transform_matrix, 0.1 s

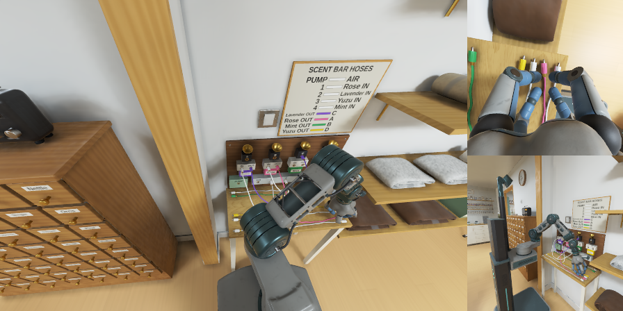R 378 -429 47, 5 -32 -95, -80 55 -23, 28, tips 0 -23 157, 23 0 158, 0 23 157, -23 0 157. Base. Camera 24 154 810, 75 -8 -66, -11 -99 0
matrix: -0.597 -0.801 0.047 0.378 -0.768 0.553 -0.321 -0.429 0.232 -0.228 -0.946 0.047; gripper: 0.028; thumb: 0.000 -0.023 0.157; index: 0.023 0.000 0.158; middle: 0.000 0.023 0.157; ring: -0.023 0.000 0.157
base: 0.000 0.000 0.000

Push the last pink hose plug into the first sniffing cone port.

matrix: -0.597 -0.801 0.048 0.379 -0.770 0.555 -0.313 -0.433 0.224 -0.224 -0.949 0.040; index: 0.023 0.000 0.157; middle: 0.000 0.024 0.158
